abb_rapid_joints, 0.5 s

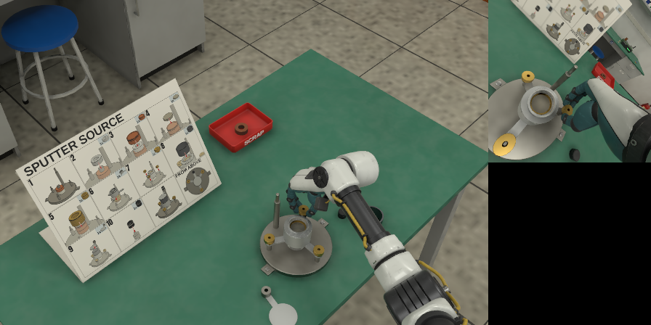R joints 36 35 60 45 -66 -29, 569 -498 65, 0 0 -100, 98 18 0, 16, tips 15 30 124, 24 59 126, 6 63 125, -10 42 56, -22 42 51. Torso joints 392. Base. Camera 35 178 1166, 50 -45 -74, -68 -73 -1
MoveAbsJ [36.0,34.7,59.7,45.4,-66.2,-29.4], vmax, fine, tool0;
g_MoveTo 15.6;
Set_thumb [14.6,30.3,124.1];
Set_index [23.8,59.3,125.5];
Set_middle [6.2,62.6,125.3];
Set_ring [-10.4,42.1,56.3];
Set_little [-21.9,41.7,51.0];
Set_torso [391.7];
Set_base [0.0,0.0,0.0];

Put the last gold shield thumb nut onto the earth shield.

MoveAbsJ [32.7,34.2,64.4,40.1,-64.2,-18.6], vmax, fine, tool0;
g_MoveTo 25.6;
Set_thumb [15.3,24.6,124.1];
Set_index [23.4,64.9,125.7];
Set_middle [6.5,68.4,125.8];
Set_ring [-10.6,42.4,56.1];
Set_little [-21.4,41.7,50.8];
Set_base [-0.1,-0.1,0.0];
